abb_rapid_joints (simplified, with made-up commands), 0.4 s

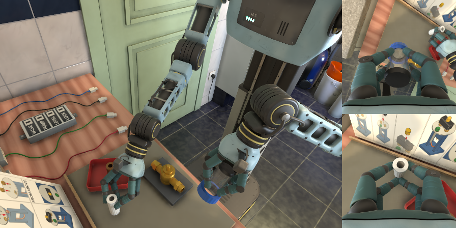R joints 33 -12 -19 43 1 -30 89, 659 5 82, 68 29 -67, 39 -92 0, 18, tips 19 -15 130, 19 20 131, -19 5 126, -19 -5 126. L joints 16 31 -26 121 26 -95 152, 480 181 221, 42 -6 -91, 36 -91 23, 15, tips 19 15 131, 19 -17 130, -19 -19 131, -19 17 130. Torso joints 844. Base. Camera 763 298 688, -51 -52 -68, -75 66 7
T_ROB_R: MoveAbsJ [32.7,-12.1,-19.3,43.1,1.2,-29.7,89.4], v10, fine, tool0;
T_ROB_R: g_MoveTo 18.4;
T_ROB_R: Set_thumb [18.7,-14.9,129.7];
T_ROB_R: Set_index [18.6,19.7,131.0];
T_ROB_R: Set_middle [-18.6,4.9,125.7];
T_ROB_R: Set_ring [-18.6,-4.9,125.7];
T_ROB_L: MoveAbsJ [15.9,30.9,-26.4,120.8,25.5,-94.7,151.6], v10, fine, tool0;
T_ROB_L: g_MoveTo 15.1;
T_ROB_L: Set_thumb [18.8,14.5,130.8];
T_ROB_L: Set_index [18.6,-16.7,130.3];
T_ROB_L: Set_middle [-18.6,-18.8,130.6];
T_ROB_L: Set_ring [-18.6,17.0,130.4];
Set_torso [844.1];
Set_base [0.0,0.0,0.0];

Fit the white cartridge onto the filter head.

T_ROB_R: MoveAbsJ [17.8,-6.6,-23.6,81.2,3.5,-52.3,86.8], v400, fine, tool0;
T_ROB_R: g_MoveTo 3.3;
T_ROB_R: Set_thumb [18.7,14.1,113.5];
T_ROB_R: Set_index [18.6,-25.3,100.0];
T_ROB_R: Set_middle [-18.6,-21.6,106.1];
T_ROB_R: Set_ring [-18.6,21.6,106.1];
T_ROB_L: MoveAbsJ [15.9,30.9,-26.4,120.9,25.6,-94.8,151.6], v10, fine, tool0;
T_ROB_L: g_MoveTo 0.2;
T_ROB_L: Set_thumb [17.9,5.6,127.4];
T_ROB_L: Set_index [21.6,-4.7,125.3];
T_ROB_L: Set_middle [-15.6,-3.9,124.7];
T_ROB_L: Set_ring [-15.6,4.1,125.4];
